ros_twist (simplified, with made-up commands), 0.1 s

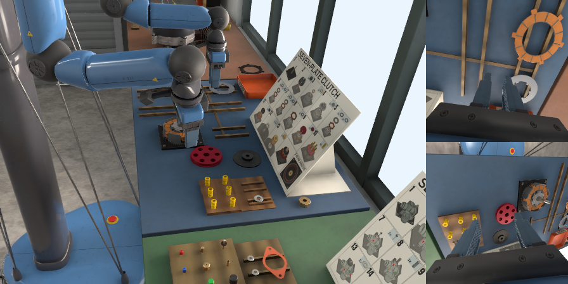R 359 -251 164, 3 35 -94, -22 92 34, 63. L 488 192 73, 0 -1 -100, -7 100 0, 24. Base. Camera 295 -1065 697, 13 81 -57, 99 -13 4

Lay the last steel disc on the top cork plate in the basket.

right_twist: {linear: {x: 0.000, y: 0.000, z: 0.000}, angular: {x: 0.00, y: 0.00, z: 0.00}}
right_gripper: {position: 0.063}
left_twist: {linear: {x: 0.097, y: 0.168, z: -0.064}, angular: {x: 0.00, y: 0.00, z: 0.00}}
left_gripper: {position: 0.024}
cmd_vel: {linear: {x: 0.000, y: 0.000}, angular: {z: 0.00}}
